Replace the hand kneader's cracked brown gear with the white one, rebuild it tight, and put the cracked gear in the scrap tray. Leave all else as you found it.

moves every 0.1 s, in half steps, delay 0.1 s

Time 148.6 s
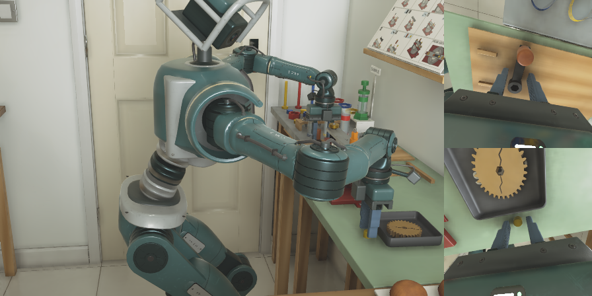C519 R589644512500600500513500401034e546581451 L591641670500600500599500512040e523575700

R500504500
hold
R500500500500500500466 L500498500500500500460
hold
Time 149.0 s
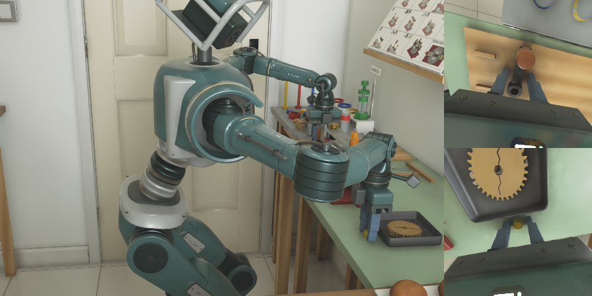C519 R589646513500600500513500401034e546582451 L591643670500600500599500512040e523576700

hold
hold
hold
hold
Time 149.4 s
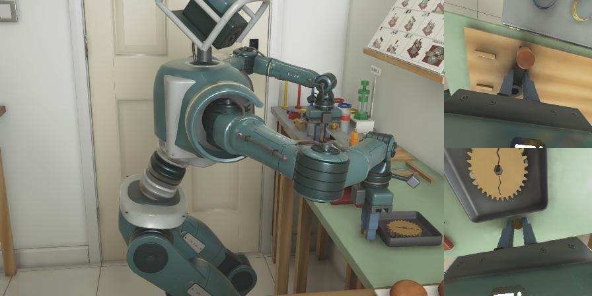C519 R589646512500600500513500401018e546582451 L591643670500600500599500512019e523576700

hold
hold
L500488500
L500472500
L500448496
